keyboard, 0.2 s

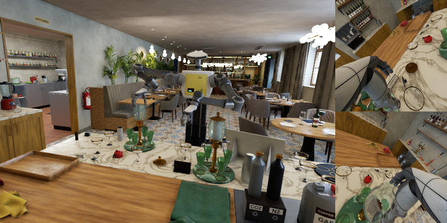R -235 309 1731, 1 100 -2, -88 0 -48, 90, tips 10 -4 134, 25 101 136, 6 103 135, -11 99 131. L 162 404 1496, 0 100 0, 66 0 75, 77, tips 11 -4 134, 26 -97 136, 7 -98 135, -11 -44 71. Base. Camera 702, 1 21 98, 100 -3 0

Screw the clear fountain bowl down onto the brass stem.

R> a2 s1 e19 x15
